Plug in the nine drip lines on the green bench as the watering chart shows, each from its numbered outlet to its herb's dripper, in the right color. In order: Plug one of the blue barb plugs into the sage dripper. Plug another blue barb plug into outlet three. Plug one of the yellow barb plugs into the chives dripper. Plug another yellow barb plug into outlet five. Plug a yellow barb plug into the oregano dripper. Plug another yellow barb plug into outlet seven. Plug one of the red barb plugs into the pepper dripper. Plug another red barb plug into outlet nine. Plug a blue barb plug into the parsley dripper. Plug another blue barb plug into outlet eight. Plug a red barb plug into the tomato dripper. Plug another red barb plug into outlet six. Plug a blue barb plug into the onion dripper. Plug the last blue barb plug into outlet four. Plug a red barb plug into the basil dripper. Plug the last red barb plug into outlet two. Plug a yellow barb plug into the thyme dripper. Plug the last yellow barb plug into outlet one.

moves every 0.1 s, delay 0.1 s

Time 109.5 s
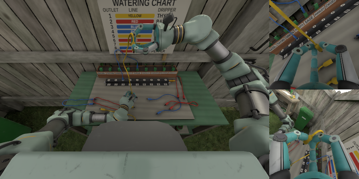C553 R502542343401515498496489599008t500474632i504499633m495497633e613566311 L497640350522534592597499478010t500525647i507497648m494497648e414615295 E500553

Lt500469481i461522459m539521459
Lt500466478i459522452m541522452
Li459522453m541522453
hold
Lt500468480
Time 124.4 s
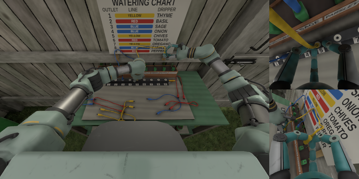C553 R558588402422527556555488583008t500474632i504499633m495497633e619580300 L508641390495590543599500511017t500534647i508496647m494497645e451579327 E500553

R494519500513524512500t500509496i478491479m523492479 L493476459505501500500
R494514499511522510500t500512495i476490476m525491476 L484467459511501501500
R495509499508518508500t500511495i477490476m524492477 L467465461517502501500
R494506499506514507500t500508496i479492480m522493480 L455467463521502501500
R492503498504511506500 L451474469520502501500
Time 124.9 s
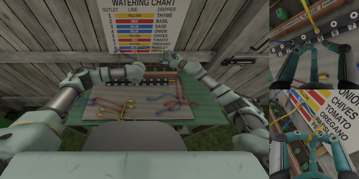C553 R556595404439508579577485562008t500474632i504499633m495497633e620591292 L504632377495586551599499510017t500534647i508496647m494497645e439577327 E500553

R494502498503510505500e509461515 L453480474518502501500
R497502498502510504500e507463515 L457485478516501501500
R500505498501513504500 L454487478517501502500
R499509499500518505500 L445487476520502502500
R496513501499524506500 L434487473523502502500
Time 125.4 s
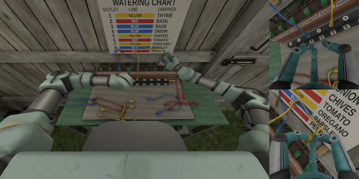C553 R555597404450500587586489550008t500474632i504499633m495497633e623581296 L487624368496571571600498507017t500534647i508496647m494497645e420577322 E500553

R493518502497531506500 L425488471526503502500
R492524504493537503500t500509496i478491479m523492479 L421490470527503501500
R492530507489541499500t500512495i476490476m525491476 L420491471527503502500
R493534510486541496500t500514493i474489472m526490472 L421493472527503502500
R496538513486535494500i474488471m527490471 L422494474527502502500e438487436
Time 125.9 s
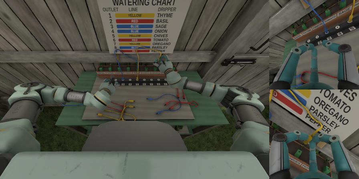C553 R555603406486501599599496514008t500474632i504499633m495497633e614585303 L460620359498544590600498503017t500534647i508496647m494497646e393580306 E500553

R499537514488526494500 L428497476526503502500e449486439
R503531514 L439499480522503501500e461486449
R505524512496508498500 L455501484516503501500
R506516509i474489472m526490472 L473500489510502501500
R506510506t500509496i478491479m523492479
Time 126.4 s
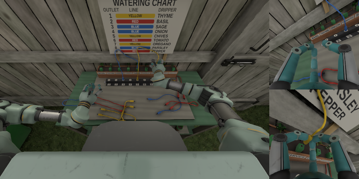C553 R556617412519515597598489482008t500474631i504499633m495497633e597593310 L434619351500515599600499500017t500534647i508496647m494497646e374576284 E500553

Rt500508497i479492481m522493481
hold
Ri479491480
hold
hold
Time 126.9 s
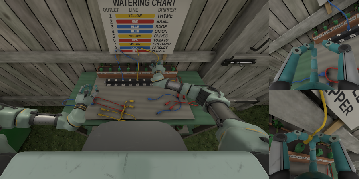C553 R557620414520515597598489481008t500474632i504499633m495497633e596594311 L431619350501510599600500499017t500534647i508496647m494497646e372575281 E500553

Rt500509496
hold
R502499499 L502498499
R503498499 L503498499
hold
hold
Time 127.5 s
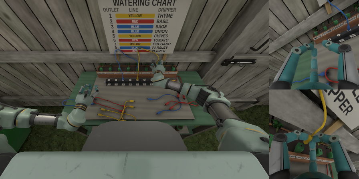C553 R557620414520515597598489481008t500474632i504499633m495497633e596594311 L431618350501510599600500499017t500534647i508496647m494497646e372575281 E500553

hold
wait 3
R499503498499500501500
R497506498499500502500
R498508498
R499508500
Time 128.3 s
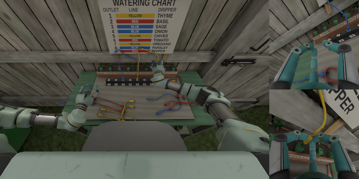C553 R557621414520516597598490481008t500474632i504499633m495497633e596594311 L431618350501510599600500499017t500534647i508496647m494497646e372575281 E500553

R501507500
R501507500
R501505499
hold
Rt500511495i477490477m523492477
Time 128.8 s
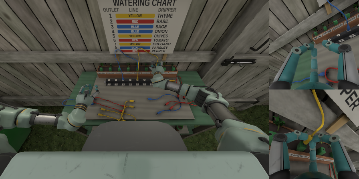C553 R556623414520516597598491481008t500474632i505499633m495497633e595595311 L431618350501510599600500499017t500534647i508496647m494497646e372575282 E500553

R501502499t500513494i475489474m525491474
Rt500515492i473488470m527490471
hold
R501502499
R501506498
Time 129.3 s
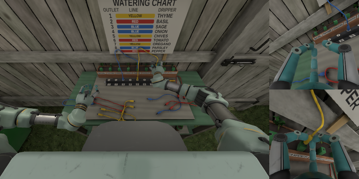C553 R556623414520516597598491481008t500475631i505499633m495497633e595595311 L431618350501510599600500499017t500534647i508496647m494497646e372575282 E500553

R502511498
R502513498500500500500
R502513498
R502513498
R502513498
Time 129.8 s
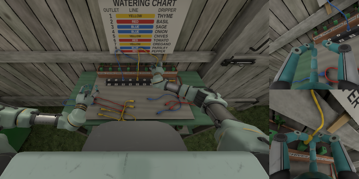C553 R557625415520515597598492481007t500475631i505499633m496497633e594596311 L431618351501510599600500499017t500534647i508496647m494497646e372575282 E500553

R501513498
Rt500514492
R502509500
hold
R503509499
hold
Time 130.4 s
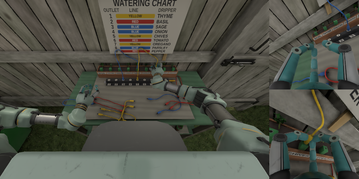C552 R557626415520515597598492481008t500475631i505499633m496497633e594597311 L431618351501510599600500499017t500534647i508496647m494497646e372575283 E500553

R503508499
R503506499
R502504499
R502502499
hold
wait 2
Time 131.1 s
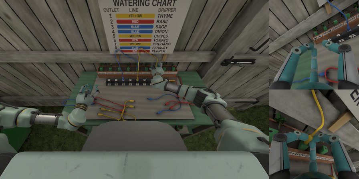C553 R556626414520516597598492481008t500475631i505499633m496497633e594596311 L431618351501510599600500499017t500534647i508496647m494497646e372575282 E500553

R502499499
R502496499
hold
R502496499
hold
R502496499
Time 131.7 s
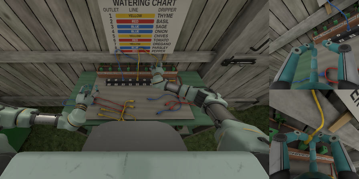C553 R556626414520517597598491481008t500474631i505499633m495497633e594596310 L431618350501510599600500499017t500534647i508496647m494497646e372575281 E500553

hold
hold
Rt500504507i494500502m507501502
Rt500504508
Ri494500503m507502503
Rt500504503i496500503m505501503
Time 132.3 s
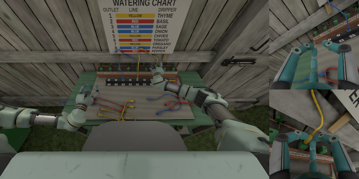C553 R556625413520516597598491482009t500474637i506501638m494499637e595596310 L431618350501510599600500499017t500534647i508496647m494497646e372575281 E500553

Rt500504502i497500503m504502503
Ri499501503m502502503
Rt500503500i500502504m501503503
Rm501502502
hold
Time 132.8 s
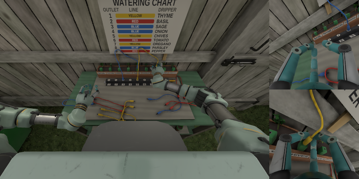C553 R557625414520516597598491481009t500477642i507504645m494502644e594596310 L431618350501510599600500499017t500534647i508496647m494497646e372575281 E500553

Ri499500500
hold
hold
Rt500499502
Rt500496502
Rt500495502
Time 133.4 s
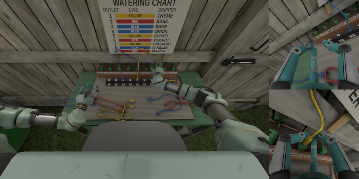C553 R557625414520516597598491481011t500476643i508504647m494503646e594596310 L431618350501510599600500499017t500534647i508496647m494497646e372575281 E500553

hold
Rt500497500
Rt500497501
Rt500496502
hold
Rt500497501
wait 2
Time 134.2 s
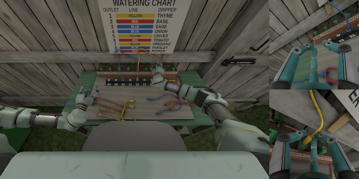C553 R557625414520516597598491481017t500467646i508504647m494503646e594596310 L431618350501510599600500499017t500534647i508496647m494497646e372575281 E500553

R500497488
R498496477
R496492463
R493488453
R490484443
R488482435
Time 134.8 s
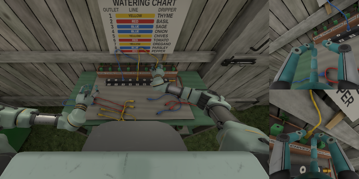C553 R555623405520516597598491481017t500466646i508504647m494503646e598598306 L431618350501510599600500499017t500534647i508496647m494497646e372575281 E500553

R487481430e514517477
R486481428501498501500
R482486433503488507500
R476492440505476514500
R472499450506465519500
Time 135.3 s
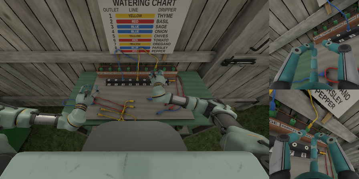C553 R549617380517516597598493484017t500466646i508504647m494503646e605604297 L431618350501510599600500499017t500534647i508496647m494497646e372575281 E500553

R469502458505458519500
R468504464503455515500
R468505469501453509500
R468506473499452502500
R469507477498452496500
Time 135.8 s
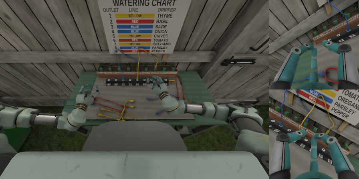C553 R536617365466508594593513533017t500466646i508504647m494503646e621595289 L431618350501510599600500499017t500534647i508496647m494497646e372575282 E500553

R472507481497454490500
R474507483496457486500
R477507487495461483500
R479508489494465480500
R480507491494467477500
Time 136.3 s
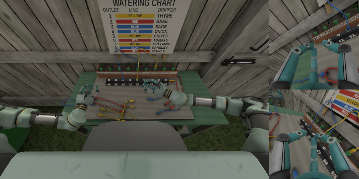C553 R523619357421516559561508579017t500466646i508504647m494503646e627584290 L431618350501510599600500499017t500534647i508496647m494497646e372575282 E500553

R479506491494468473500
R476503491494468470500
R475502491494468466500
R474503491493470462500
R474504491494473459500
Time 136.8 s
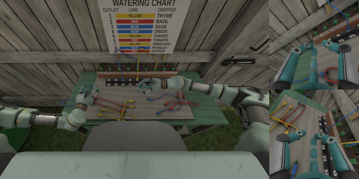C553 R514623353415548520524501597017t500466646i508504647m494503646e620578301 L431618350501510599600500499017t500534647i508496647m494497646e372575282 E500553

R474504491495477456500
R474505492496481454500
R474506492498486453500
R475507492499491453500
R476508492501497454500
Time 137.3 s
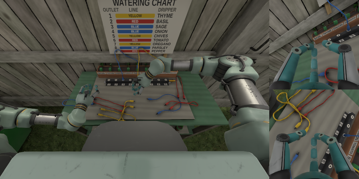C553 R505626349451587493493504600017t500466646i508504647m494503646e595555323 L431618350501510599600500499017t500534647i508496647m494497646e372575281 E500553

R477509493502503456500
R479513493503508460500
R481518494503511467500
R487521495503511476500
R497521497502508485500
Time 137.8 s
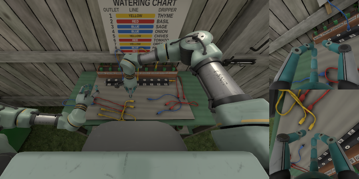C553 R498632347504600493499507600017t500466646i508504647m494503646e556542330 L431619350501510599600500499017t500534647i508496647m494497646e373575281 E500553

R505518498
R509514499
R508509499
hold
hold
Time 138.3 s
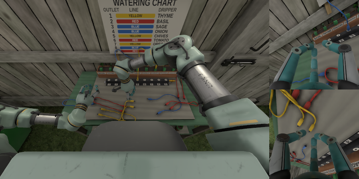C553 R498639346517598494507505600017t500466646i508504647m494503646e546545330 L432618350501510599600500499017t500534647i508496647m494497646e373575281 E500553

hold
R501499499
hold
hold
R502511501t500495495i496498485m503499487
R502524502501500501500
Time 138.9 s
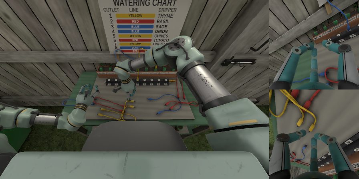C553 R498639346517598494507505600017t500466646i508504647m494503646e547546330 L431618350501510599600500499017t500534647i508496647m494497646e373575281 E500553

R502535501t500496495
R501538501t500502494
R501534500t500504495
R501528499t500503496
R501519499t500503496
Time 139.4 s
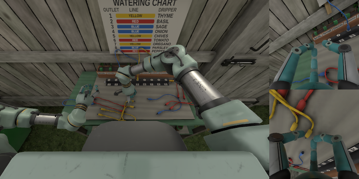C553 R499651347516598494507505600016t500465638i507503635m495502634e545555330 L431618350501510599600500499017t500534647i508496647m494497646e372575281 E500553

R501512499t500505496
Rt500505497
R501502498
Rm501501499
Rt500501500
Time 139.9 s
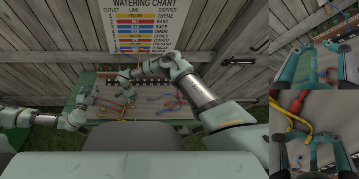C553 R499656348516599495507504600012t500470633i507503633m494501633e544558329 L432618350501510599600500499017t500534647i508496647m494497646e373575282 E500553

hold
hold
Ri494497495m506498495
Rt500508496i486492486m514493487
Rt500516491i479488476m521489477
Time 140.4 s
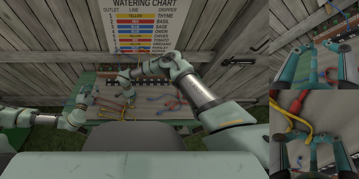C553 R498656347516599495507504600012t500471633i506503633m494501632e544559329 L432618350501510599600500499017t500534647i508496647m494497646e373575282 E500553

Rt500517491i477489475m523490476
hold
Rt500513494
Rt500511495i479490479m522490479
Rt500507497i482492484m519493484
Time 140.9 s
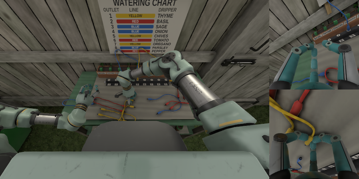C553 R499656347516599495507504600007t500476630i505500631m495500631e544559329 L432618350501510599600500499017t500534647i508496647m494497646e373575281 E500553

Ri482493484m518493485
Rt500507497
hold
hold
hold
